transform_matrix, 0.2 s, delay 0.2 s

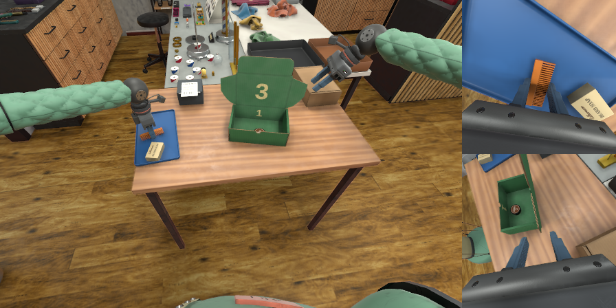R 844 -389 201, 12 58 -81, 98 -20 0, 44. L 818 278 16, 0 0 -100, -91 -41 0, 34. Head -5 50. Camera 141 -8 667, 63 -5 -77, -8 -100 0
right matrix: 0.162 0.980 0.120 0.844 0.789 -0.201 0.581 -0.389 0.593 0.000 -0.805 0.201; gripper: 0.044
left matrix: 0.412 -0.911 -0.005 0.818 -0.911 -0.412 0.001 0.278 -0.003 0.004 -1.000 0.016; gripper: 0.034
head: -0.079 0.872

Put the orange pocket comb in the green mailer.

right matrix: 0.162 0.980 0.119 0.844 0.788 -0.201 0.581 -0.389 0.594 0.000 -0.805 0.201
left matrix: 0.412 -0.911 -0.005 0.819 -0.911 -0.412 0.000 0.278 -0.002 0.005 -1.000 0.051; gripper: 0.026
